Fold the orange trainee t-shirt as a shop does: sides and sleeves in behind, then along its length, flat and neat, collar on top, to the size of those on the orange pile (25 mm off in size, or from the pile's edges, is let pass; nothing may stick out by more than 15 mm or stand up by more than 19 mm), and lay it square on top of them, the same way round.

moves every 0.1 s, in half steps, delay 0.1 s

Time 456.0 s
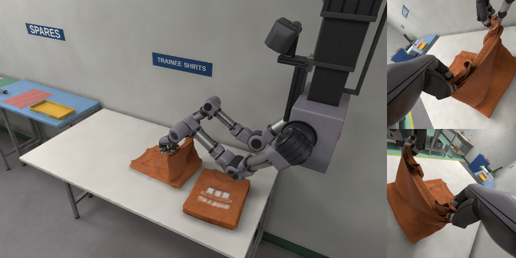C532 R501716593498600502400498508000t515544622i521559626m505560625r489553622l470555609e583701547 L472716543498600501556502417000t515456622i521442625m505442625r489448622l471447609e552701493

Re485526506 Le489526509
Re487526505 Le489526509
Re485526506 Le489526509
R501500502e485526506 L500500500e487526510
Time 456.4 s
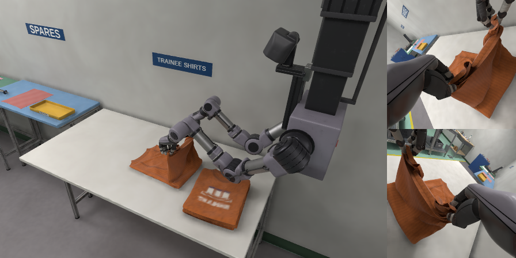C532 R501716593498600502400498508000t515544622i521559626m505560625r489553622l470555609e580706548 L472716543498600501556502417000t515456622i521442625m505442625r489448622l471447609e549706495

Re488522507 Le489522509
R500500500e490518506 Le490518506
Re490514503 Le491516505
R500502500e493512504 L499502498e493512504
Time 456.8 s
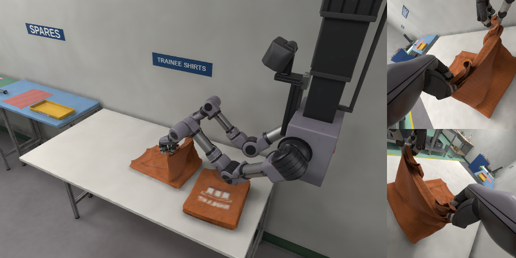C532 R501716593498600502400498508000t515544622i521559626m505560625r489553622l470555609e578711549 L472716543498600501556502417000t515456622i521442625m505442625r489448622l471447609e547711497

Re495508503 Le495508503
L500502500
hold
hold
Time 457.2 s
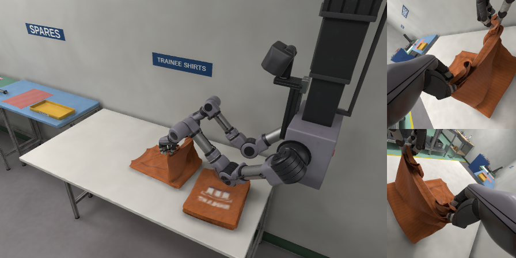C532 R501716593498600502400498508000t515544622i521559626m505560625r489553622l470555609e577712550 L472716543498600501556502417000t515456622i521442625m505442625r489448622l471447609e547712497

hold
hold
B504500500
B516500500
B532500500
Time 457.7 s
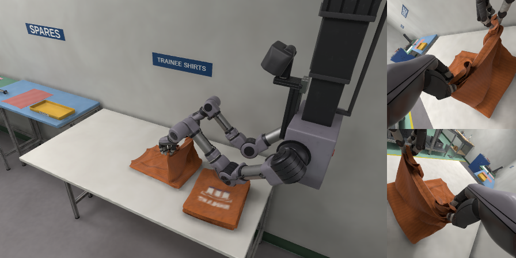C532 R499717593498600501400498508000t515544622i521559626m505560625r489553622l470555609e575712551 L471717544498600501556502417000t515456622i521442625m505442625r489448622l471447609e545712499

B544500500
B548500500
B542500500
B530500500
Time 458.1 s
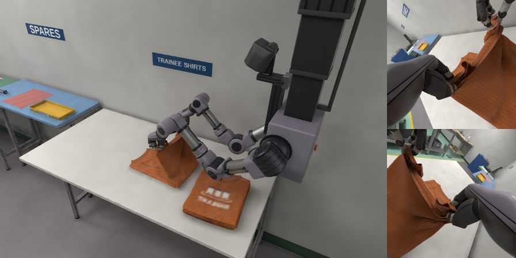C532 R482716604498600502400498508000t515544622i521559626m505560625r489553622l470555609e559712561 L453716554498600501556502417000t515456622i521442625m505442625r489448622l471447609e528712508

B513500500
hold
hold
hold
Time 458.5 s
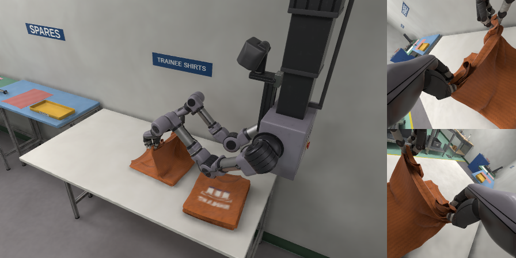C532 R480717605498600501400498508000t515544622i521559626m505560625r489553622l470555609e556712562 L451717555498600501556502417000t515456622i521442625m505442625r489448622l471447609e525712510

hold
hold
hold
hold
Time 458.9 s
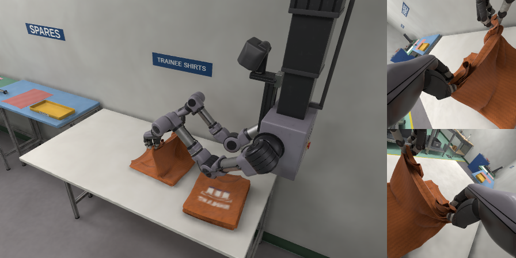C532 R479717605498600502400498508000t515544622i521559626m505560625r489553622l470555609e556712562 L451717556498600501556502417000t515456622i521442625m505442625r489448622l471447609e525712510

hold
hold
hold
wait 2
R493506504 L493506504
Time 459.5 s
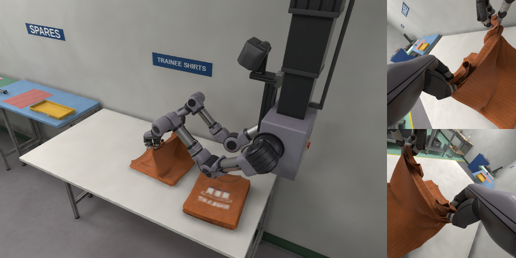C532 R479717605498600502400498508000t515544622i521559626m505560625r489553622l470555609e556712562 L450717556498600501556502417000t515456622i521442625m505442625r489448622l471447609e525712510

R488512507 L487512505
R483516510 L482516508
R480520509 L480518509
R477524511 L479522512
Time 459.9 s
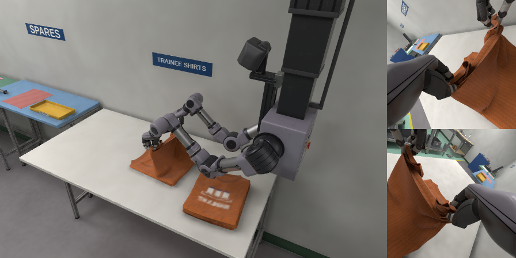C532 R476720607498600501400498508000t515544622i521559626m505560625r489553622l470555609e556711564 L447720557498600501556502417000t515456622i521442625m505442625r489448622l471447609e523711509

R478526513 L475526512
R476526514 L473528513
R475530512 L475530512
R473532513 L475532512
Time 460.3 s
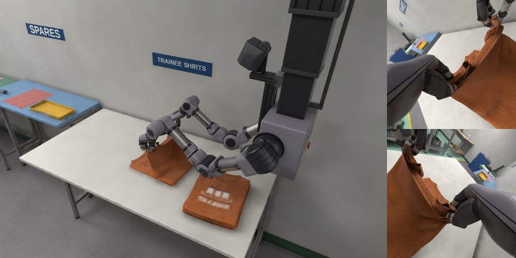C532 R471726610499600501400499508000t515544622i521559626m505560625r489553622l470555609e555710567 L442726560498600501556502417000t515456622i521442625m505442625r489448622l471447609e520710508

R474534515500500500500 L473534513
R474536515 L473536513
R476536514 L475536512
R475538512 L477538511
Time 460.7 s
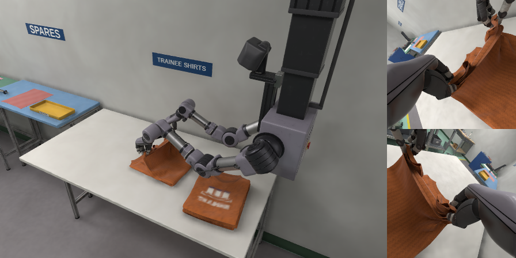C532 R465734613499600501400499508000t515544622i521559626m505560625r489553622l470555609e554708570 L436734563499600501556501417000t515456622i521442625m505442625r489448622l471447609e517708507

R477538511 L475536512
R478538513 L477538511
R479538512 L478538510
R481538511 L480538509
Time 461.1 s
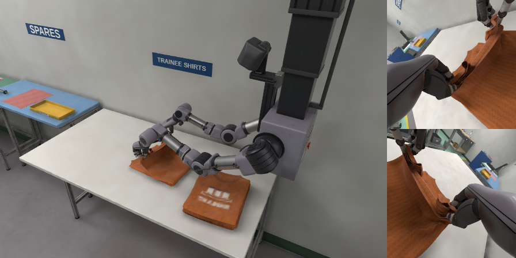C532 R460742615499600501400499508000t515544622i521559626m505560625r489553622l470555609e552704573 L431742566499600501556502417000t515456622i521442625m505442625r489448622l471447609e513705507

R481536511 L480536509
R483534510 L483534510
R484532509 L484534509
R486532508 L486532508
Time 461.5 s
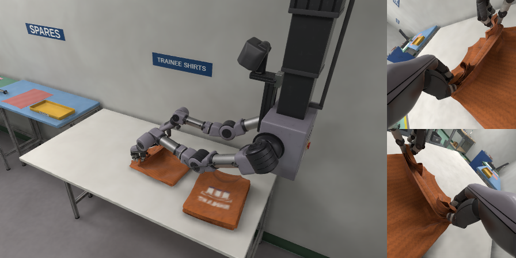C532 R456750618499600501400499508000t515544622i521559626m505560625r489553622l470555609e550699576 L427750568499600501556502417000t515456622i521442625m505442625r489448622l471447609e510700507

R488528507 L487528505
R490524506 L489524504
R491520505 L490520503
R495512503 L495512503
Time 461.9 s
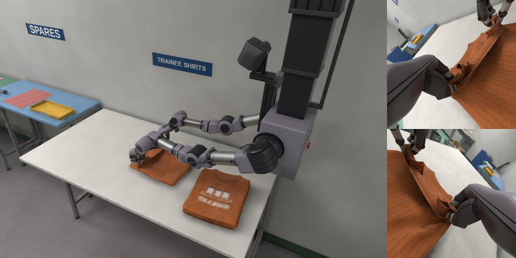C532 R454755619499600501400499508000t515544622i522559626m505560625r489553622l470555609e547693579 L425755569498600501556502417000t515456622i521442625m505442625r489448622l471447609e506694508

R498504501 L498504501
hold
hold
hold
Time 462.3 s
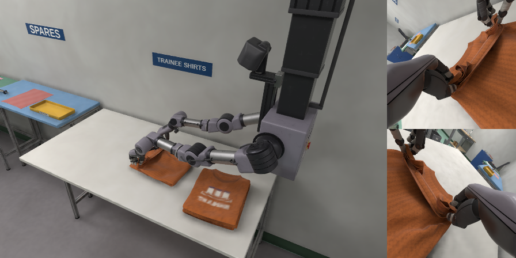C532 R454756619499600501400498508000t515544622i522559626m505560625r489553622l470555609e547692579 L424756569498600501556502417000t515456622i521442625m505442625r489448622l471447609e506693508

hold
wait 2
R503500498 L502500499
R505500497 L505500497 B502500500
R509500495 L510500494 B505500500
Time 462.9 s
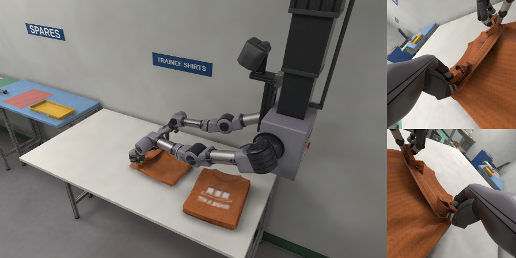C532 R454756619499600501400498508000t515544622i522559626m505560625r489553622l470555609e547694579 L425756569498600501556502417000t515456622i521442625m505442625r489448622l471447609e506695508

R510500494 L512500493 B508500500
R514500492 L514498492 B509500500
R519500489 L517500490 B510500500
R522500487 L522502487 B512500500
